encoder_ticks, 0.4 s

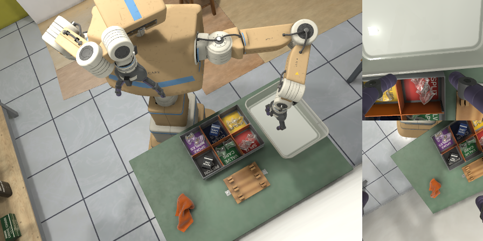R joints 154 -18 -126 52 70 106 -146, 253 45 618, 9 0 -100, 0 100 0, 126, tips 0 -74 146, 0 74 147. L joints 87 107 -106 123 -74 -9 -44, 145 529 172, -1 -1 -100, 84 53 -1, 63, tips 0 40 146, 0 -40 147. Torso joints 649. Base. Camera 658 331 1440, -36 -16 -92, -10 99 -13
3805,1843,619,2636,2843,3259,389,126,0,-74,146,0,74,147,3042,3268,846,3444,1202,1951,1553,63,0,40,146,0,-40,147,649,0,0,2048

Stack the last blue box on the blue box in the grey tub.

3805,1843,625,2633,2835,3264,383,126,0,-74,146,0,74,147,2998,3281,888,3430,1216,1958,1548,63,0,40,146,0,-39,147,647,0,0,2048
